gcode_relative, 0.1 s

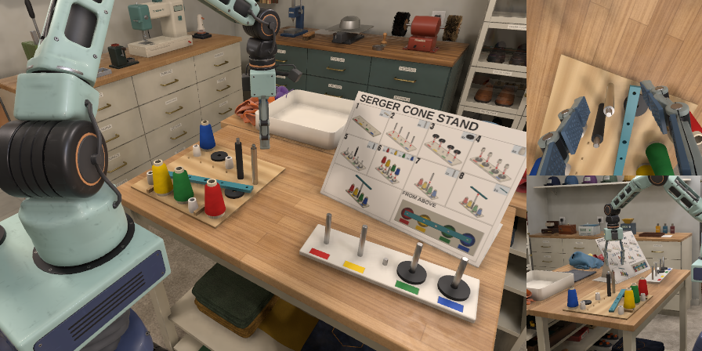R 552 24 176, 0 0 -100, -80 -60 0, 71. Base. Camera -137 -479 597, 67 50 -54, 58 -81 -3

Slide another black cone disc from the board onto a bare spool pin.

G91 G1 X5.9 Y26.1 Z1.1 A0.2 B0.0 C-0.7 S70.6
